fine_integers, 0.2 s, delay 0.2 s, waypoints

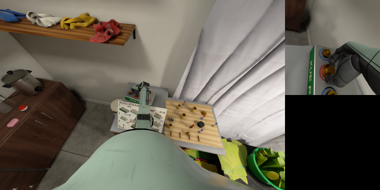R 756 40 892, 0 -1 -100, 84 54 0, 40, tips 19 27 149, 30 86 150, 8 86 150, -13 48 79. Base. Camera 104 29 1747, 60 -6 -80, -7 -100 2
75566,4019,89213,14975,27556,-46,4008,1917,2686,14876,3039,8572,15023,825,8636,14953,-1332,4833,7948,0,0,0

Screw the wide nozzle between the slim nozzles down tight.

75542,3981,89242,10633,29547,98,3990,1864,2687,14885,3135,8576,15023,828,8756,15051,-1334,4832,7959,1,2,-8
